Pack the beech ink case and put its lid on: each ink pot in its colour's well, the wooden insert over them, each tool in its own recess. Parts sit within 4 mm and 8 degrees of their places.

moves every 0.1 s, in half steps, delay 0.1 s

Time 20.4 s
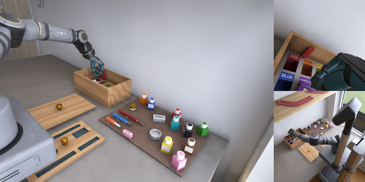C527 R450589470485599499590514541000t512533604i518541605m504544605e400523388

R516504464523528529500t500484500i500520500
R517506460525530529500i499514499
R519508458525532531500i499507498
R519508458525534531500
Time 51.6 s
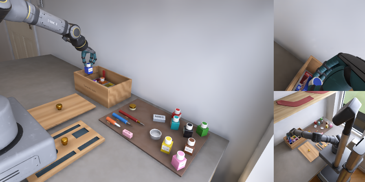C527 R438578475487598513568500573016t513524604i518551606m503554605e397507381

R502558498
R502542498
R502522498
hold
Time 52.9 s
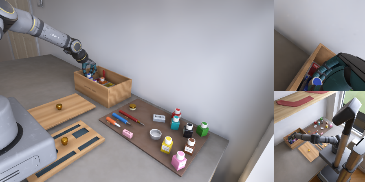C527 R438592475487598513569500573016t513524604i518551606m503554605e398513384

R502530498
R502528500
R502520500
Rt500511497i499492498m500497499
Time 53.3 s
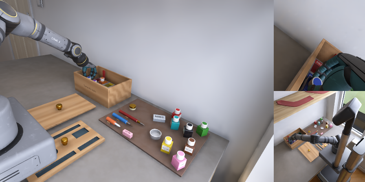C527 R438597475487598512569500573016t514524604i518551606m503554605e399515385

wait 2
Rt501508498i500494498
Rt500503499i500498499m500499499
Rt500499500i500501500m500501500
Rt500499500i500501500
Rt500498500i500502500m500502500
Rt500498500i500502500m500503500
Rt500494500i500507499m500506500
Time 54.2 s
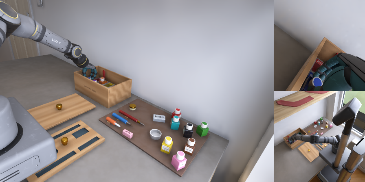C527 R438598475487598513569500573020t513522605i518553606m503556605e399516385

Rt500496500i500508499
Rt500498500m500503500
Ri500503500
R500494498
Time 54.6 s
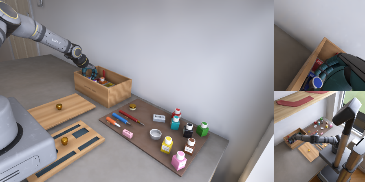C527 R438598475487598513569500573031t513517604i518561605m503561605e399516385

R500468498
R500434498i500499500
R502400500
R502380500
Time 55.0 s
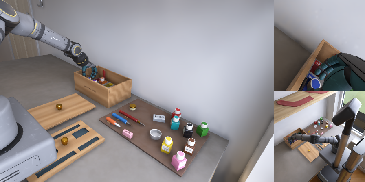C527 R438594475487598513569500573031t513518604i518561605m503561605e398514385

R502380498
R502394498
R502428498
R502460498
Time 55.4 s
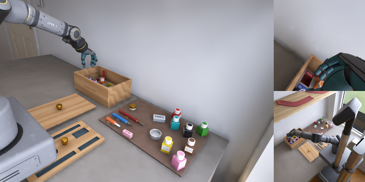C527 R438576475487598513569500573031t513518604i518561605m503561605e397506381

hold
hold
hold
hold
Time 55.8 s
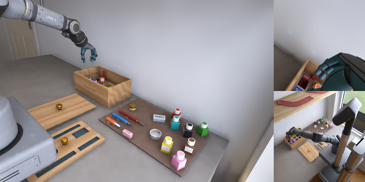C527 R438571475487598513569500573031t513518604i518561605m503561605e396505380

R502498498
R506494499500498498500
R513486495501496494500
R519476492501492488500
R528464487502488482500
R536450484503484476500e492476483
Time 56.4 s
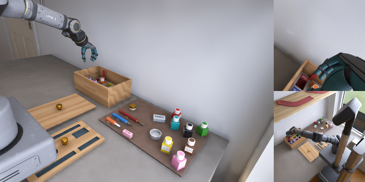C527 R440570475490599512567498574031t513518604i518561605m503561605e396504379

R547438477501482472500e490474479
R558426470502480466500e487470474
R569416462501478460500e487466470
R578406451499476456500e488462464
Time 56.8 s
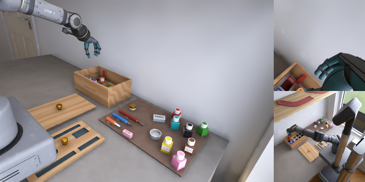C527 R446561472503599513559488580031t513518604i518561605m503561605e395500376

R588400440498478451500e489460460
R597396427496478447500e491456455
R607396410492482445500e494454449
R615398393489484442500e496452445
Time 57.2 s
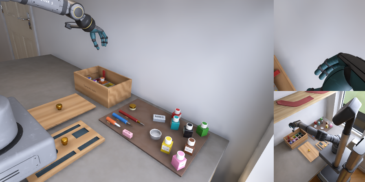C527 R460546463526596514544475587031t513518604i518561605m503561605e394493370

R621406375485488442500e499454441
R625420358478492443500e503454438
R629440340474496447500e509454437
R627462324467500452500e518454434
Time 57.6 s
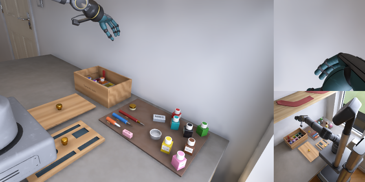C527 R479530445553584511528471591031t513518604i518561605m503561605e394485360

R621486309466502464500e531450423
R590504335484500496500e555446408
R543506406519498543500e584446403
R500498482549498584500e607456408
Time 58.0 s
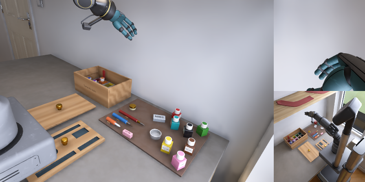C527 R497525416569572499522480595031t513518604i518561605m503561605e398476348

R477488527563502612500e626470420
R486482535560506622500
R528482517548510610500e651500445
R587494494531514582500e653518463
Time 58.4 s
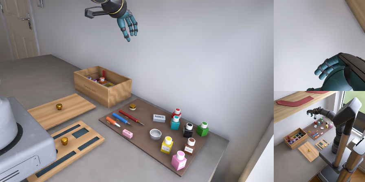C527 R494524417527593525536467587031t513518604i518561605m503561605e416470334

R636522474514516550500e647532487
R660560460497518526500e634544510
R658592454482516512500e620550528
R646618453471514505500e604556544
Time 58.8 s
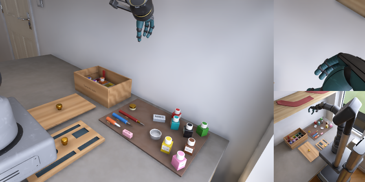C527 R510525414495593537554472579031t513518604i518561605m503561605e439474329

R628632453464512500500e588560555
R612636455458510495500e573562563
R594630455455506493500e557562567
R579618459453502490500e544560568
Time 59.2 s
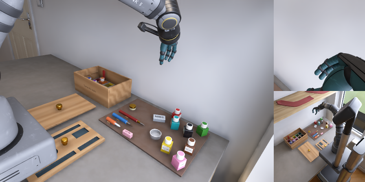C527 R531545406494598521560487579031t513518604i518561605m503561605e455483336

R565602463453500486500e533556566
R554584470455498485500e523552561
R543566475459496485500e514546554
R537550480463496486500e509540547
